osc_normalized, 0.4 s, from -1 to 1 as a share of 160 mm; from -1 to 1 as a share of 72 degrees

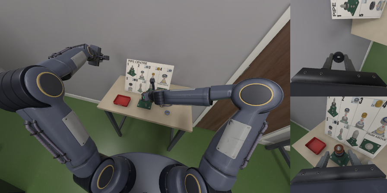R 529 55 180, 67 37 -65, 48 -88 0, 60. L 663 397 364, 83 15 -53, -55 19 -81, 34. Base. Head 7 48. Camera 51 10 691, 66 8 -75, 12 -99 0

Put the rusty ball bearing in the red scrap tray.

[0.169, 0.093, -0.161, 0.000, 0.000, 0.000, -0.10, 0.000, 0.000, 0.000, 0.000, 0.000, 0.000, 0.58, 0.000, 0.000, 0.000, 0.000, 0.000]
